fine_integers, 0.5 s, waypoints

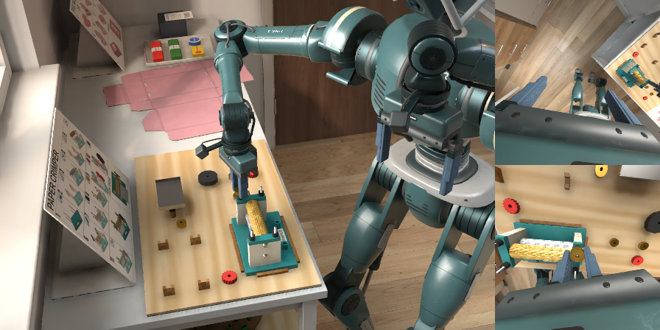R 359 -284 130, -1 0 -100, -20 -98 0, 24. L 405 217 478, 0 0 -100, 0 -100 0, 110. Base. Camera 1103 657 1065, -51 -63 -58, -75 66 -4
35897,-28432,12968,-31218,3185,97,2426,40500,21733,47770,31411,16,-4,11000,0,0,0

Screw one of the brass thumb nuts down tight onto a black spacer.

35973,-28335,12962,-24843,19125,50,1326,40485,21749,47778,31412,22,-22,11000,-53,-25,-2
